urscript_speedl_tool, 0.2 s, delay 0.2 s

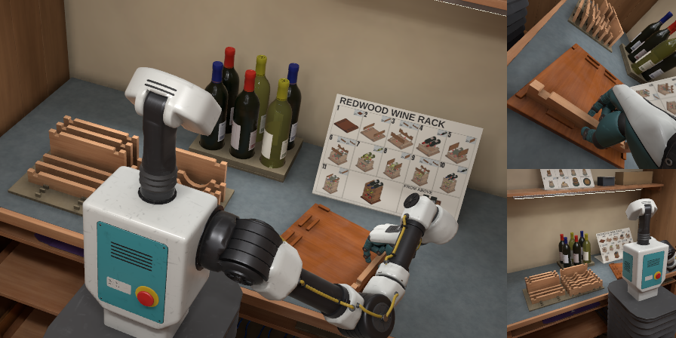R 433 1209 1225, -4 100 3, -81 -5 58, 10, tips 15 29 124, 15 65 126, 6 42 71, -10 40 63, -21 38 58. Base. Camera 1262, 6 61 79, 100 -10 0

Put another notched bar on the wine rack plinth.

speedl(in_tool([-0.002, 0.000, -0.040, 0.00, 0.00, 0.00]), a=5)
rq_move(226)
set_thumb([0.000, 0.000, 0.000])
set_index([0.000, 0.000, 0.000])
set_middle([0.000, 0.000, 0.000])
set_ring([0.000, 0.000, 0.000])
set_little([0.000, 0.000, 0.000])
set_base([0.000, 0.000, 0.00])
